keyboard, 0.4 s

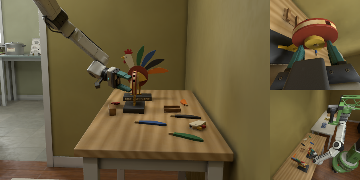R -31 245 1428, 79 23 -57, -3 -91 -41, 63. Base. Camera 1175, 0 19 98, 100 0 0

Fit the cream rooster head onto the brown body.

> a34 r5 w12
